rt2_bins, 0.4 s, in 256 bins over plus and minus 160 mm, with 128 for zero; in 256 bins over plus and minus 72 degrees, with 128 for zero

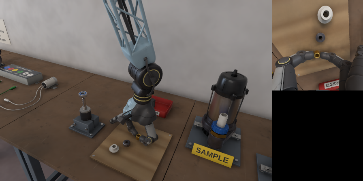R 540 -319 775, 1 5 -100, 29 95 5, 16, tips 0 -23 158, 30 124 158, 0 17 160, -30 124 158. Camera 83 -557 1274, 76 42 -50, 50 -87 3

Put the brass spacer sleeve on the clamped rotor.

0 127 128 138 128 128 128 254 128 129 128 128 123 132 128 127 128 128 122 133
